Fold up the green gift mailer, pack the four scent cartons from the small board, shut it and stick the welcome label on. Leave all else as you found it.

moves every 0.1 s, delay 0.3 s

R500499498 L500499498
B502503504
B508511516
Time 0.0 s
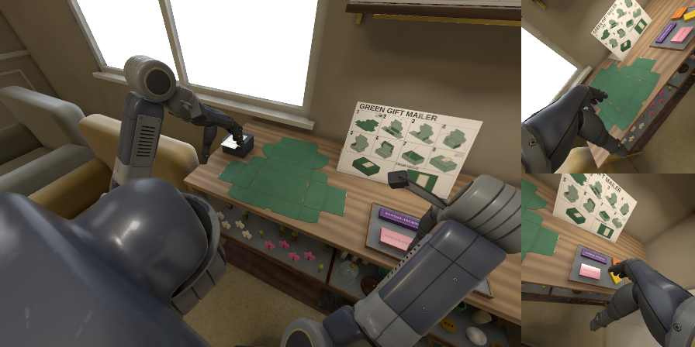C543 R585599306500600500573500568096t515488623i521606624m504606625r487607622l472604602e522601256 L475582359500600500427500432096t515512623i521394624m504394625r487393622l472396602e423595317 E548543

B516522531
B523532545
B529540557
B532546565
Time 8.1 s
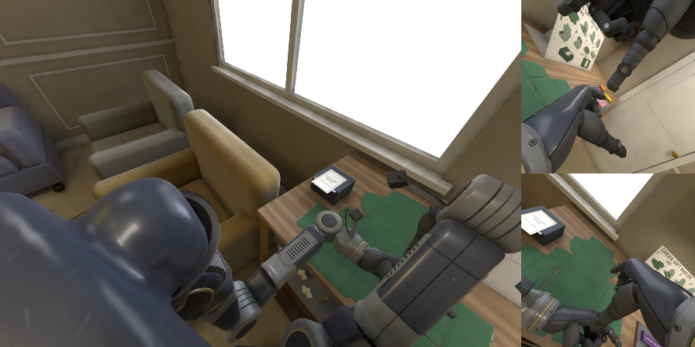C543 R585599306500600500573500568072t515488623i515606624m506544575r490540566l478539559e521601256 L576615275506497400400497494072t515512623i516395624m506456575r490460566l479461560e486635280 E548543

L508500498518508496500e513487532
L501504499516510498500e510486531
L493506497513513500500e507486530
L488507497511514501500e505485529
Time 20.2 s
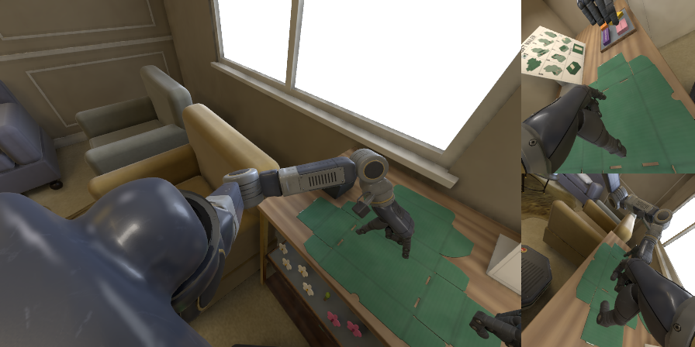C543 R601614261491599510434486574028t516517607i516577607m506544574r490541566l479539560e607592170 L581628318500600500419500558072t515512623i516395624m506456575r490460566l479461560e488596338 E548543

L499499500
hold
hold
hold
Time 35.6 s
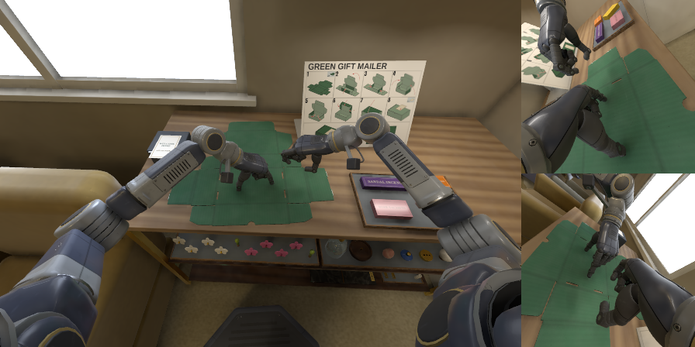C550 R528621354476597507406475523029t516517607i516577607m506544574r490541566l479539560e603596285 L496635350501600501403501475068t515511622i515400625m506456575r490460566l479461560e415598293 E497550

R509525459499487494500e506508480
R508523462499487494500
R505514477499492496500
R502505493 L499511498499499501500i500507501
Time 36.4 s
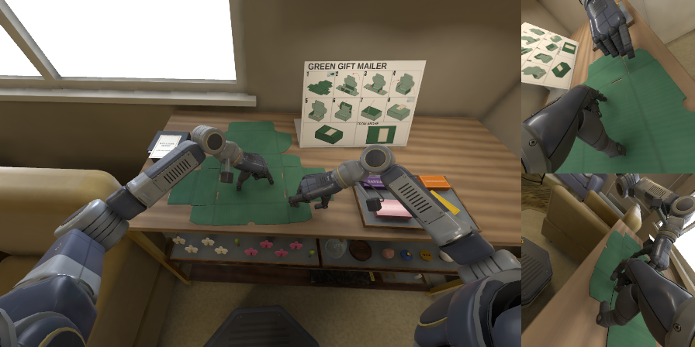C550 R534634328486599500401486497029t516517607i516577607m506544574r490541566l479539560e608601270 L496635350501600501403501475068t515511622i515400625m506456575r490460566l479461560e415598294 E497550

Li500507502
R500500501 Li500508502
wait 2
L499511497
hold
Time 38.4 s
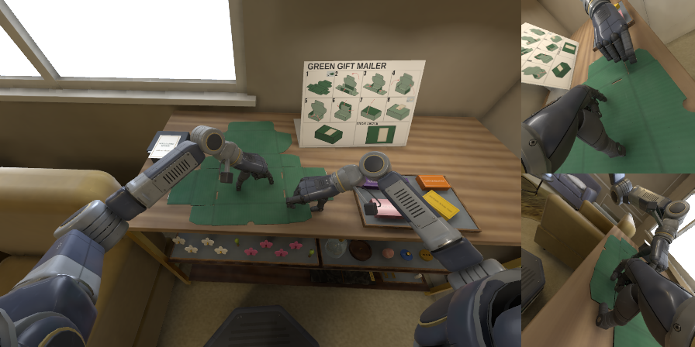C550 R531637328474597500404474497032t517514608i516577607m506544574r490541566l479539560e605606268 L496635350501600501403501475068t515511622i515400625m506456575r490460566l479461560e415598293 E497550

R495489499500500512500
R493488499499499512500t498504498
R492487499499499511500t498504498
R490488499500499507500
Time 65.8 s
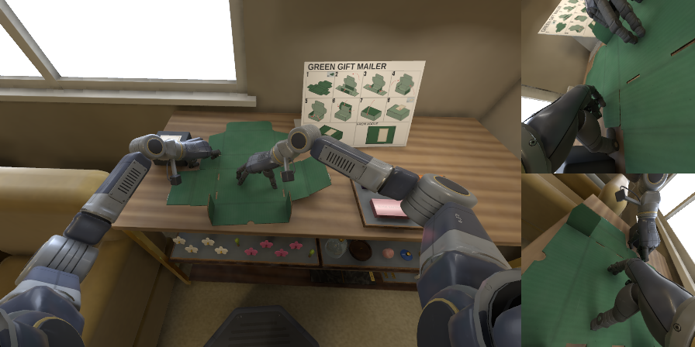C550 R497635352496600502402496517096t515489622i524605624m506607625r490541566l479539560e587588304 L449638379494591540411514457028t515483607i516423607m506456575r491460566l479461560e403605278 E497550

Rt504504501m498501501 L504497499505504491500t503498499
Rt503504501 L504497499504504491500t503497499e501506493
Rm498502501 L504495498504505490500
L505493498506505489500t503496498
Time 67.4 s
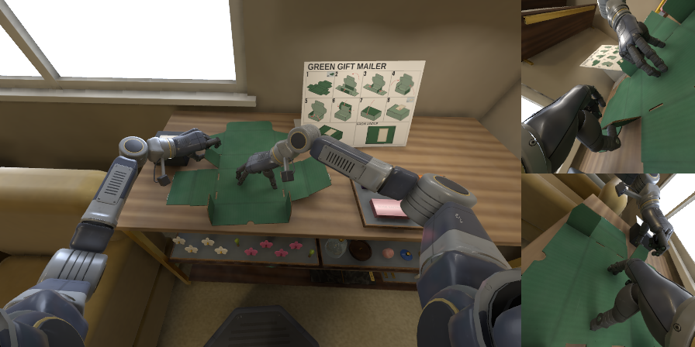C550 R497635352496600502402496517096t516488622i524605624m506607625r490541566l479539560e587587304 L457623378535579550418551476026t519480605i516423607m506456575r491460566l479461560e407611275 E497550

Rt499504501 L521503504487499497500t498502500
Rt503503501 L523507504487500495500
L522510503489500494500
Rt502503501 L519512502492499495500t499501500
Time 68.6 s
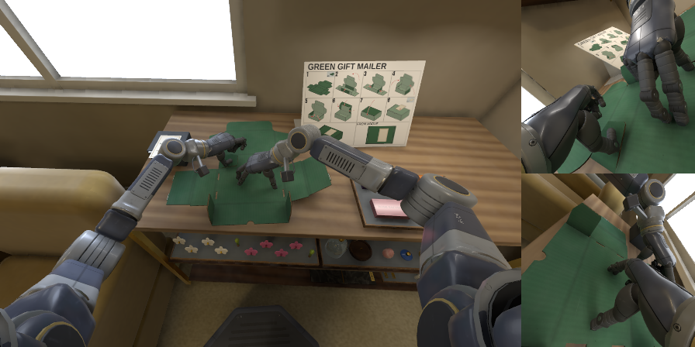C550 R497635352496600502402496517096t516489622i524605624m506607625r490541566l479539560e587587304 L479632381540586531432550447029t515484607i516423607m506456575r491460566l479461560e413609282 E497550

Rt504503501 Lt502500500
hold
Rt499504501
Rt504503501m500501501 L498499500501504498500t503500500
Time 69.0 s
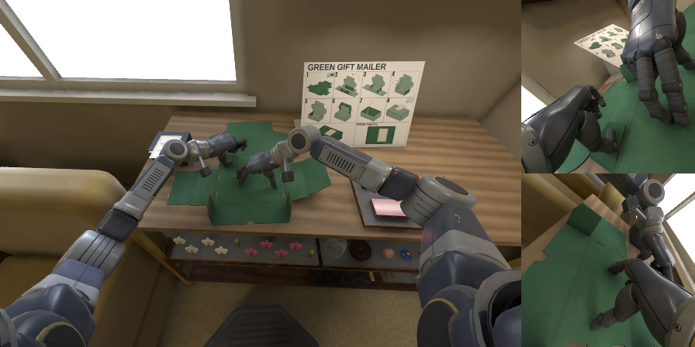C550 R497635352496600503402496517096t515489622i524605624m506607626r490541566l479539560e587588305 L479633382538587531431549446029t515483607i516423607m506456575r491460566l479461560e413609283 E497550

Rt503503501 L492484498500509498500
Rt500503501 L483470497500514499500
Rt503503501 L475465494499517502500
L469469488498517505500t499500500
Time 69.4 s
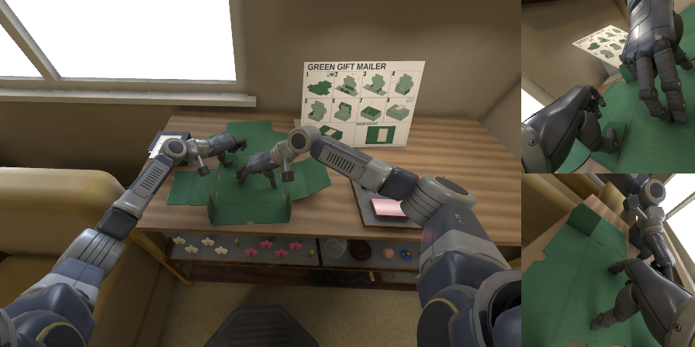C550 R497635352496600502402495517096t515489622i524605624m506607625r490541566l479539560e587588304 L478632381539587529429549449028t517483607i516423607m506456575r491460566l479461560e413608283 E497550

L464476482497515508500e480472507
Rt502503501 L460487476496513509500
Rt501503501 L457498472497513509500t499500500
Rt499504501m499501501 L456507469498514509500
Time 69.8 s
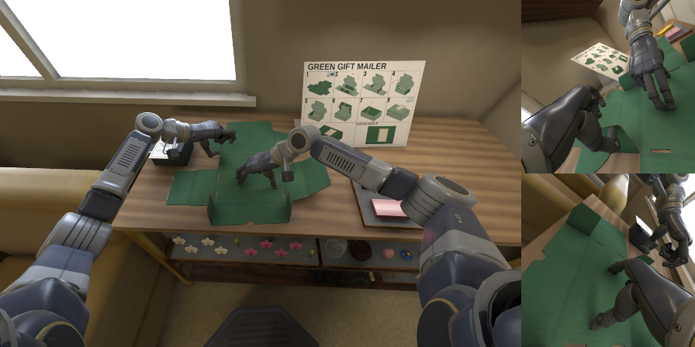C550 R497635352496600502402496517096t516488622i524605624m507607625r490541566l479539560e587587304 L467618376540590518417544466029t517483607i516423607m506456575r491460566l479461560e409600288 E497550

Rt503503501 L455511468497514509500
Rt503503501m499501501 L458516468497512509500e484495486
Rt499504501 L463523470498509509500e485500483
Rt503503502 L468530472498506509500e488506481
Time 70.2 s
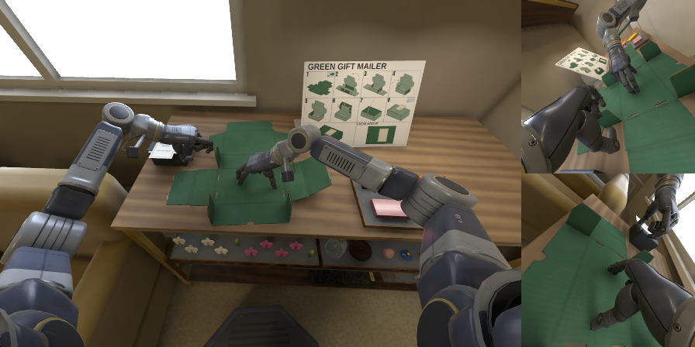C550 R497635352496600502402496517096t515489621i524605624m507607625r490541566l479539560e587587304 L449618363530595508407531482029t516483607i516423607m506456575r491460566l479461560e400593285 E497550

L472536473498504509500e491510479
Rt503503501m499501502 L480529481499503506500
L492513492
L499503499
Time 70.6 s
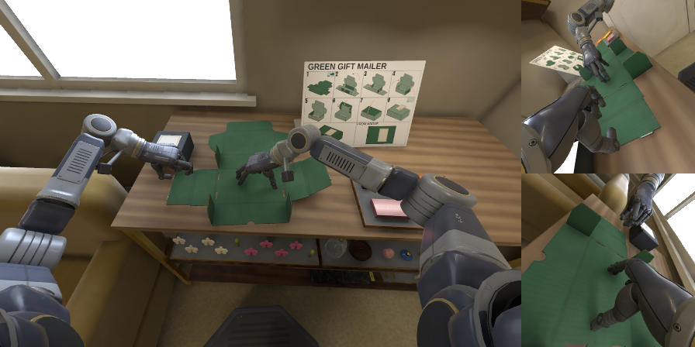C550 R497635352496600502402496517096t515488622i524605624m506606625r490541566l479539560e588587304 L433629350518598502402518493029t516483607i516423607m506456575r491460566l479461560e394594278 E497550

Rt502504501
Rt501504501
Rt499504501
Rt503503501
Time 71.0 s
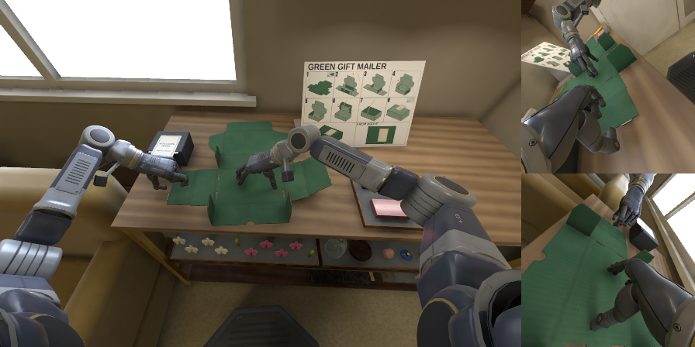C550 R497635352496600502402496517096t516488622i524605624m506606625r490541566l479539560e587587304 L430635347514599502401515495029t516483607i516423607m506456575r491460566l479461560e393597273 E497550

L499501500
Rt500504501
Rt503503502
Rt502504501
Rt501504501
Rt504504501
Rt503504501
Rt502504501 L499503501
Rt501504501m499502502 L499507501500500501500
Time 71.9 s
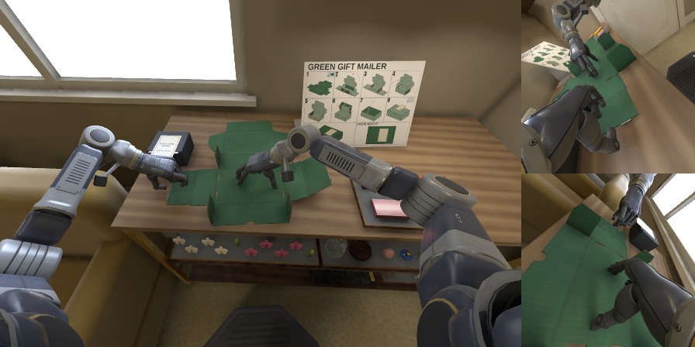C550 R497635352496600502402496517096t515488621i524605624m506606625r490541566l479539560e587587304 L430635347514599501401514495029t516483607i516423607m506456575r491460566l479461560e393597273 E497550

Rt499504501 L500509501
Rt503503502 L500510501499500500500
L501509501
Rt503503501 L504505501
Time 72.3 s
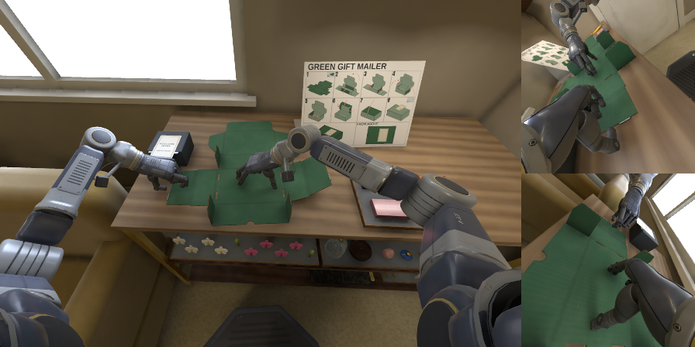C550 R497635352496600502402496517096t515488621i524605624m506606625r490541566l479539560e587588304 L429637347514599501401514495029t516483607i516423607m506456575r491460566l479461560e393597273 E497550

L507503500
Rt499504501 L509503500500501500500
Rt503503501 L509503500
L509503500
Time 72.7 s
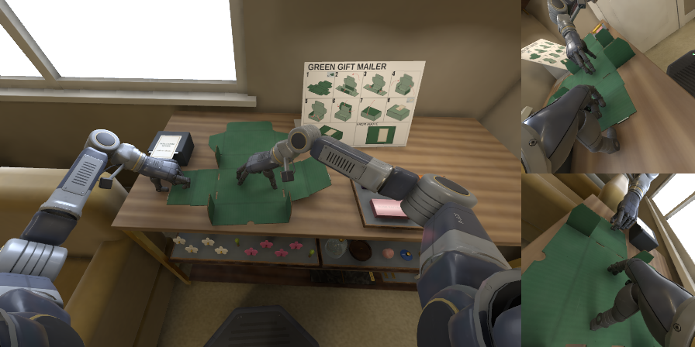C550 R497635352496600503402496517096t516488622i524605624m506606626r490541566l479539560e587588304 L430639347513599501401513494029t516483607i516423607m506456575r491460566l479461560e394598274 E497550

Rt502503501m499502501 L509502500499500497500
Rt498504501 L506498500500500492500t500497499
Rt503504501 L504495500500501489500t500496499
L503494500500501488500t500495498
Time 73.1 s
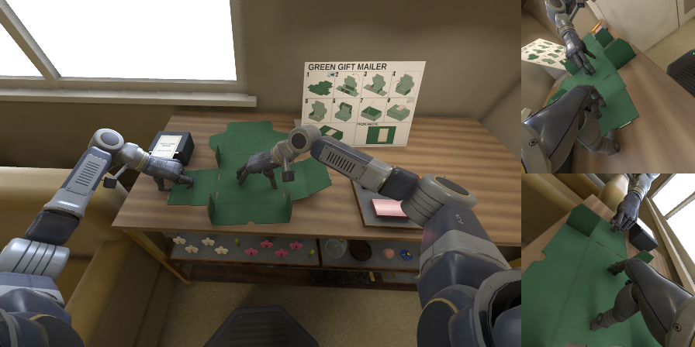C550 R497635352496600503402496517096t516488622i524605624m506606626r490541566l479539560e588588304 L433638348513599501401513495031t516486607i516423607m506456575r491460566l479461560e395598275 E497550

Rt502504502m499503501 L504491500501500488500t500494497
Rm498504501 L505487499501500487500e500501499
Rt499505501 L507483499500501486500t499493497
Rt501505501 L509481500500501487500t499493497
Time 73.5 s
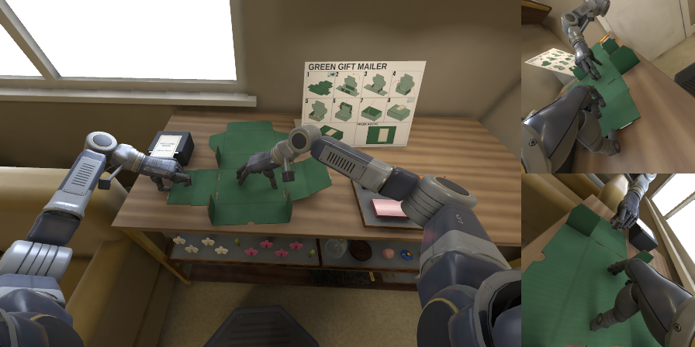C550 R497635352496600502402495517096t516488621i524605624m507606626r490541566l479539560e588588304 L433636347527596501404527495032t517486608i516423607m506456575r491460566l479461560e396599274 E497550

Rm499505500 L513479501501501487500
Rt504504501 L515477501501501487500t499495498
L514482501500501490500
Rt503503502 L508491500t499500500
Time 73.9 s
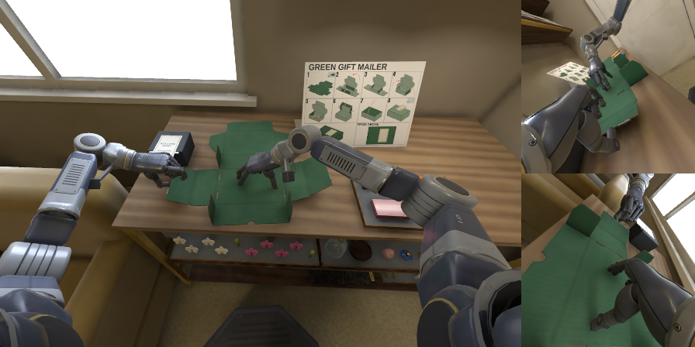C550 R497635352496600502402496517096t515488621i524605624m506606625r490541566l479539560e588588304 L434628347544590503410544495028t516482606i516423607m506456575r491460566l479461560e396600274 E497550

Rt499503501 L502497499500500498500t500504501
Rt503503501 Lt501504502
hold
Rt501503501 L499500501
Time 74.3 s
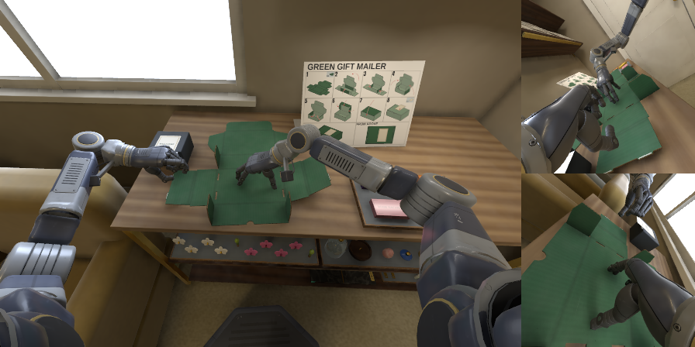C550 R497635352497600502402497517096t516489622i524605624m506607625r490541566l479539560e587587304 L438622347553585503416553496025t515479605i516423607m506456575r491460566l479461560e397601275 E497550

Rt499503501m499503502 Lt500501500
Rt503503501 L496508500499500508500
Rm499503502 L490519500499500519500
L485526500499500526500e489488499
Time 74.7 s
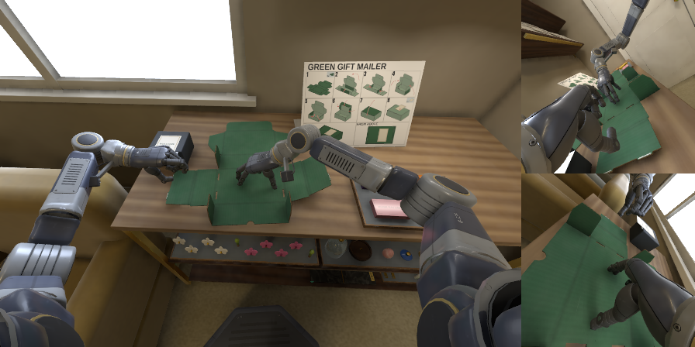C550 R497635352497600502402496517096t516489622i524605624m506607625r490541566l479539560e587587304 L438621347554584503416554496028t516483607i516423607m506456575r491460566l479461560e397601274 E497550

Rt502503501m499503501 L483529500499500529500e489487500
Rt501503501 L487522499499500522500e494491500
Rt499503501 L494509500
Rt503503501 L499501500500500502500
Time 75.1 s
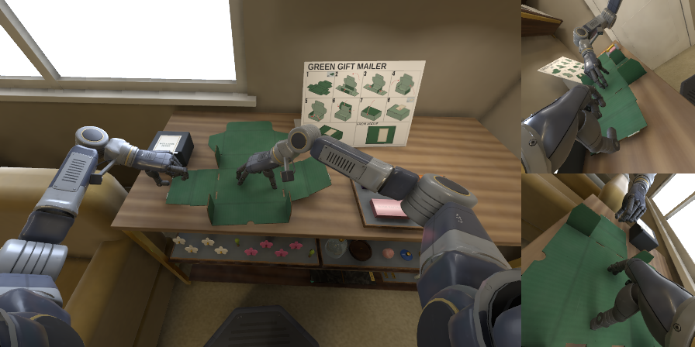C550 R497635352496600502402496517096t516489622i524605624m506607625r490541566l479539560e587587304 L432630347527596501404527495029t516483607i516423607m506456575r491460566l479461560e394598274 E497550

Rt503503501 L500500500
Rt501503501
Rt499503501m499502501
Rt503503501
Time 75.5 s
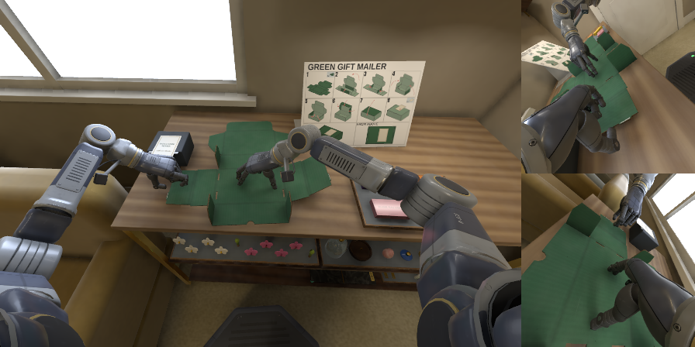C550 R497635352496600502402496517096t516489622i524605624m506607625r490541566l479539560e587588304 L430634347513599501401513495029t516483607i516423607m506456575r491460566l479461560e393596274 E497550

Rt503503501 L500504501
Rt502503501 L500508501
Rt499503501 L500511500
Rt503503501 L499512500
Rt502503501 L501509500
Rt499503501 L505504501
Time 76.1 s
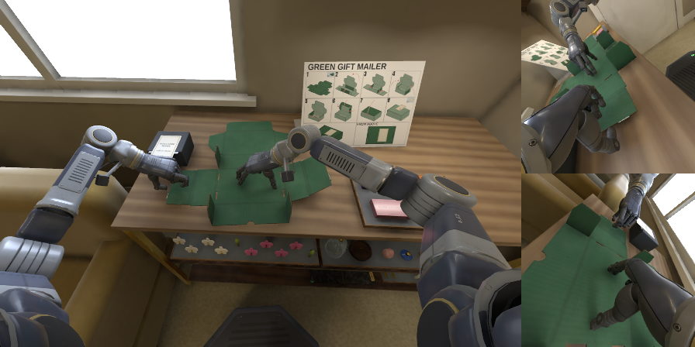C550 R497635352496600502402496517096t516489622i524605624m506606625r490541566l479539560e587587304 L430636347513599501401513495029t516483607i516423607m506456575r491460566l479461560e393596274 E497550

Rt503503501 L508503501
Rt502503501 L509503500
Rt499503501 L509503500
Rt503503501m499503500 L510503500
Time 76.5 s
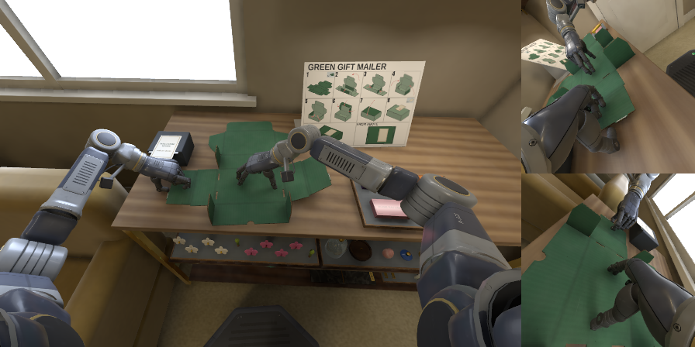C550 R497635352496600502402496517096t515489622i524605624m506607625r490541566l479539560e587588304 L431639347513599501401513495029t516483607i516423607m506456575r491460566l479461560e394598274 E497550

Rt502503501 L509501500500500496500
Rt499504501 L506497500500501491500t500497499
Rt503504501 L504495500500501488500t500496499
Rt502504501 L504493500500500489500
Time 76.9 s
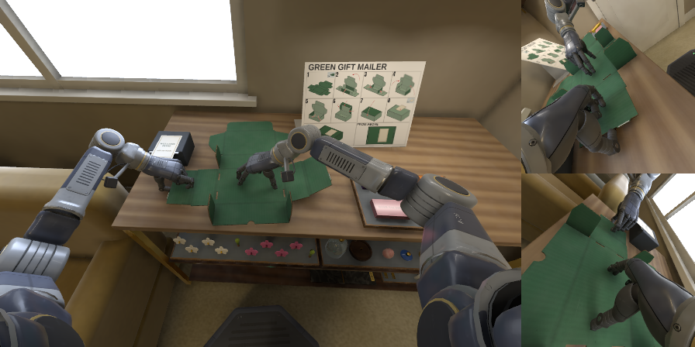C550 R497635352496600502402496518096t515488622i524605624m506606625r490541566l479539560e588588304 L433638348513599501401513495031t516486607i516423607m506456575r491460566l479461560e395598275 E497550

Rm499504502 L504491500500500489500t499495498e500501499
Rt499504501 L503487500501500487500
Rt503503501 L501483500501500487500
L502482500500500488500t500501500
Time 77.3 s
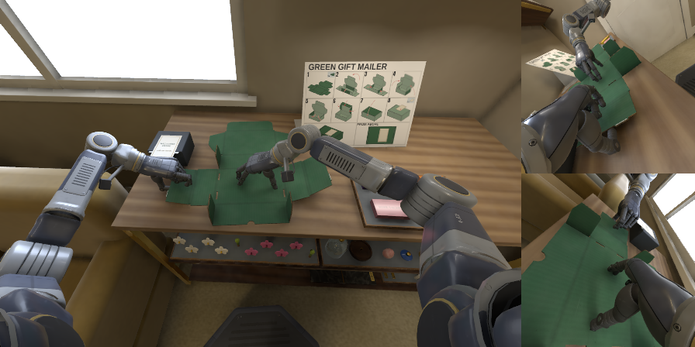C550 R497635352497600502402496517096t516488621i524605624m506606624r490541566l479539560e588587304 L434636347528596501404528495029t516483607i516423607m506456575r491460566l479461560e396600274 E497550

Rt502503501 L505479500500500488500
Rt501503501 L508476501500500488500
Rt499503501 L507481501500500492500t500501500
Rt503503501 L503492500500500496500
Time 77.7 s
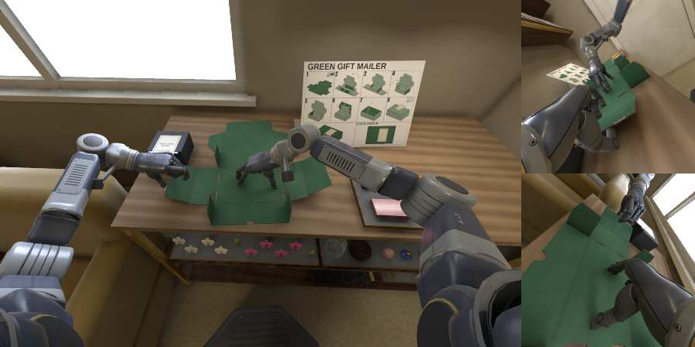C550 R497635352496600502402496517096t516489622i524605624m506607625r490541566l479539560e588587304 L436628347545589502411545495027t516482606i516423607m506456575r491460566l479461560e396600274 E497550

Lt500501500
hold
Rt502503501
Rt501503501m499502502
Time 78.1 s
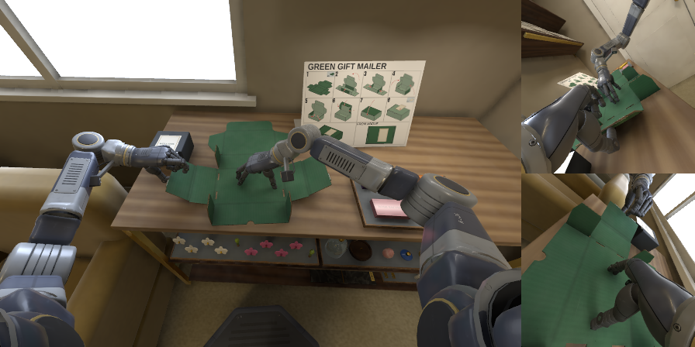C550 R497635352496600502402496517096t516489622i524605624m506607625r490541566l479539560e587587304 L438621347554584503416554496028t516483606i516423607m506456575r491460566l479461560e397601275 E497550

Rt499503501 L500499500
Rt503503501 L506489501
L513476501e497494502
Rt502503501 L519472501e497493503
Rt501503501m499503501 L522473501
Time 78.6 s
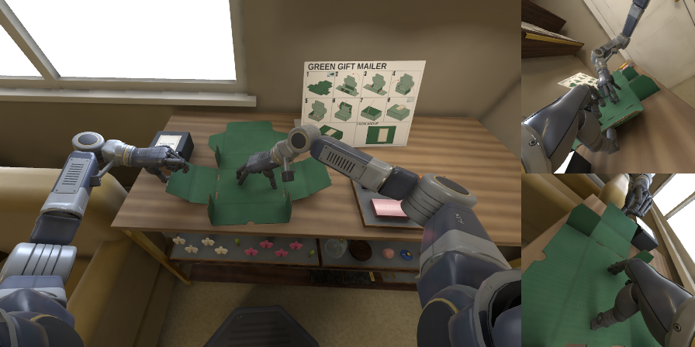C550 R497635352496600502402496517096t515489622i524605624m506606626r490541566l479539560e588587304 L439621347554584503416554495029t516483607i516423607m506456575r491460566l479461560e397601274 E497550

Rt499503501 L525476501
Rt503503501 L527479502
L529484502
Rt503503501 L529488501
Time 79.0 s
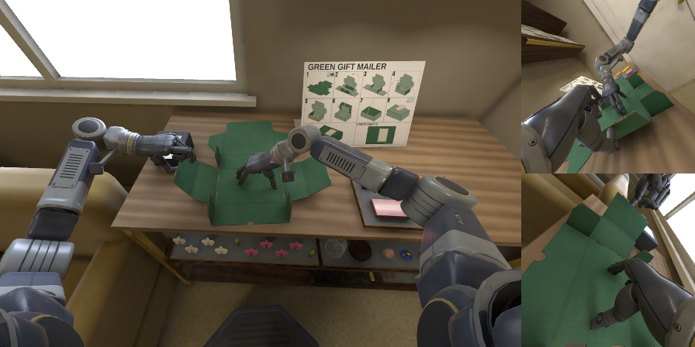C550 R497635352496600502402496517096t516489622i524605624m506606626r490541566l479539560e588588304 L447609348554584503416554496029t516483607i516423607m506456575r491460566l479461560e396599276 E497550

Rt502503501 L519494501e502499504
Rt501503501m499503500
Rt499503501 Lt500499500
Rt503503501
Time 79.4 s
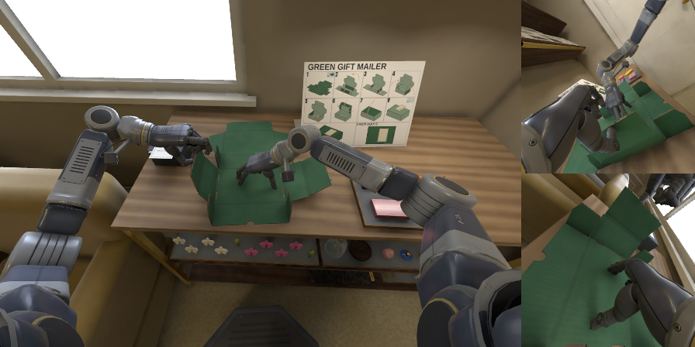C550 R497635352496600502402496517096t516489622i524605624m506607626r490541566l479539560e587588304 L460603348554584503416554496029t516483607i516423607m506456575r491460566l479461560e399599279 E497550

Rt503503501m499502501
Rt502503501 L486504500500499501500
Rt501503501 L465509500500497503500
Rt499503501 L456510497500496506500
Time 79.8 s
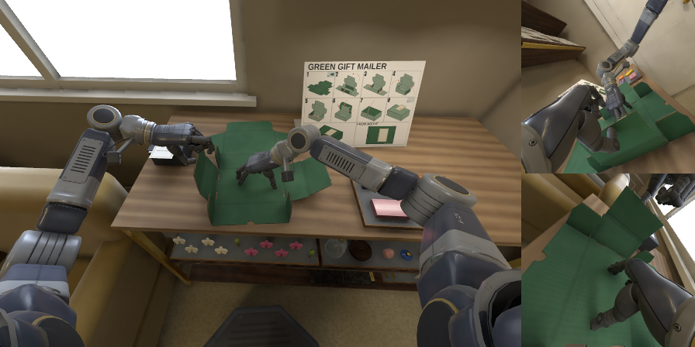C550 R497635352497600502402496517096t516489622i524605624m506607625r490541566l479539560e587587304 L460602348554584503416554496028t516483607i516423607m506456575r491460566l479461560e398598279 E497550

Rt503503501 L460508493500496511500e483491486
Rt503503501 L483505483503497515500
Rt501503501m499502502 L511503471506499516500t500501500
Rt499504501 L531502463507500517500
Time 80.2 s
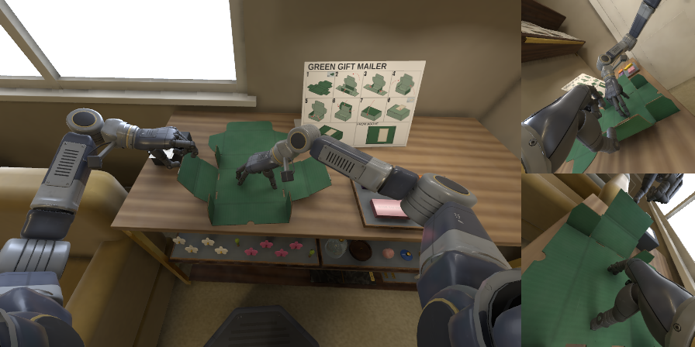C550 R497635352497600502402496517096t515489622i524605624m506607625r490541566l479539560e587587304 L446606348548587505413548492028t516483607i516423607m506456575r491460566l479461560e396598276 E497550

Rt503503501 L538502459508500517500e495505481
Rt503503501 L539502458509500516500e495501486
Rt502503501 L538502458508501516500
Rt501503501 L528501469506501512500
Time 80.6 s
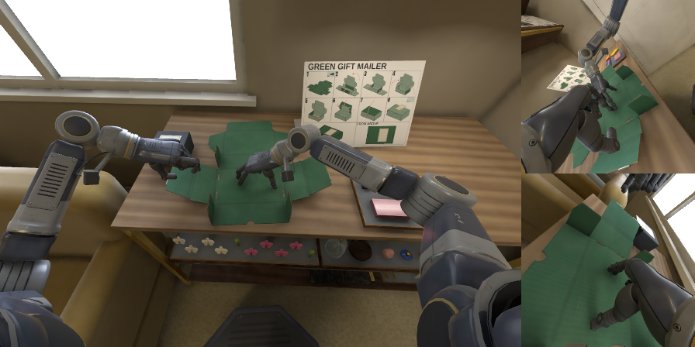C550 R497635352496600502402496517096t515489622i524605624m506607625r490541566l479539560e587587304 L451607335525596514404526493029t516483607i516423607m506456575r491460566l479461560e391599267 E497550

Rt499503501 L513500487
Rt503503501
hold
Rt502503501
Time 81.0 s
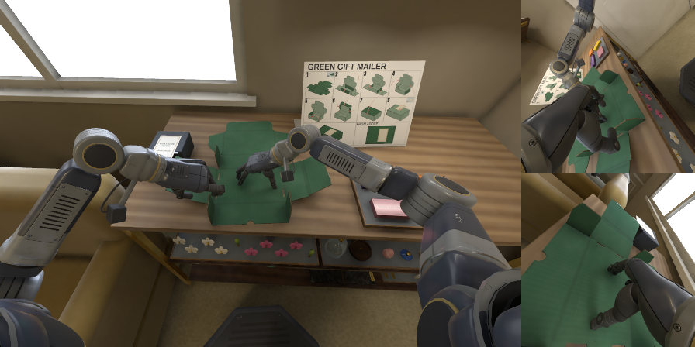C550 R497635352496600502402496517096t515489622i524605624m506607625r490541566l479539560e587587304 L464608320505597525400506495029t516483607i516423607m506456575r491460566l479461560e389599264 E497550

Rt501503501
Rt503503501
hold
Rt502503501
Rt501503501
Rt503503501
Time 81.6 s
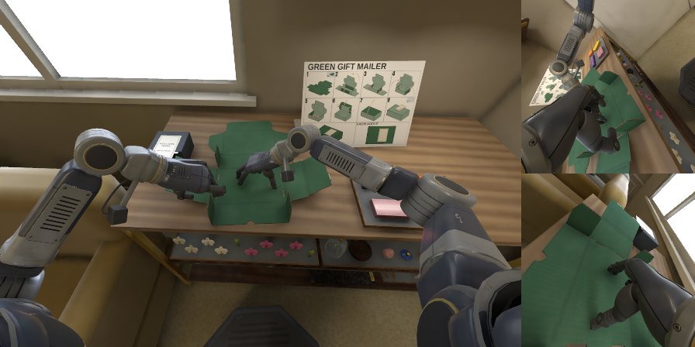C550 R497635352496600502402496517096t516489622i524605624m506607625r490541566l479539560e587587304 L464608320505597524400507495029t516483607i516423607m506456575r491460566l479461560e389599264 E497550

hold
Rt502503501 Lt501501504i500497506m500500504
Rt498503501 Lt503508512i501488514m499496521
Rt503503501 Lt500518516i504478516m499473542
Rt502503501 Lt497525512i506478510m500448544
Rt499503501 Lt499519504i506486502m501445526
Rt503503501 Lt499511500i504495500m501466507
Rt502503501 Lt499504499m501484499
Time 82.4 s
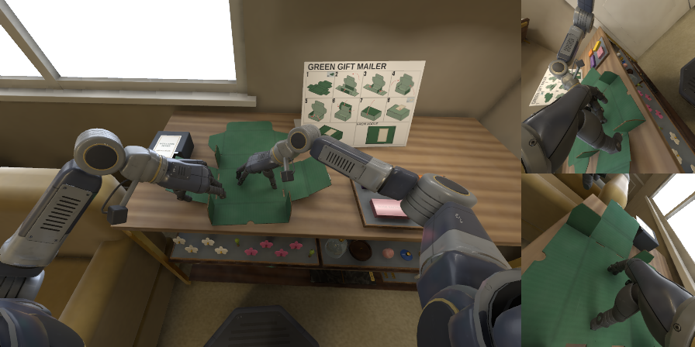C550 R497635352496600502402496517096t516489622i524605624m506607625r490541566l479539560e587587304 L464608320505597524400507495059t518497622i518403624m505442610r491460566l479461560e389599264 E497550

Rt499503501
Rt503503501 Lt499497501i500503501m500502500
Rt502503501 L500504500t500489502i500513501m500512500
Rt499503501 L500509500t500485501i500514501m500513500
